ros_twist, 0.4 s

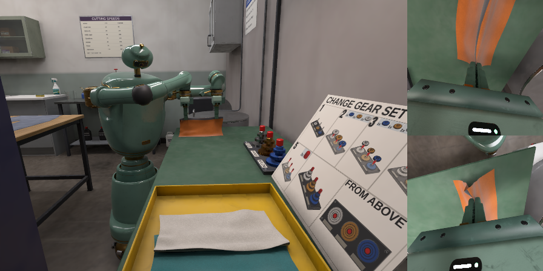R 386 129 96, 0 1 -100, -70 71 0, 2. L 507 255 99, 0 1 -100, -70 71 1, 2. Base. Camera 1299 -706 322, -66 71 -26, 73 68 -1

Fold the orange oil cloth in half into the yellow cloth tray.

right_twist: {linear: {x: 0.060, y: -0.041, z: 0.089}, angular: {x: 0.00, y: 0.00, z: 0.00}}
right_gripper: {position: 0.004}
left_twist: {linear: {x: 0.062, y: -0.041, z: 0.085}, angular: {x: 0.00, y: 0.00, z: 0.00}}
left_gripper: {position: 0.000}
cmd_vel: {linear: {x: 0.000, y: 0.000}, angular: {z: 0.000}}
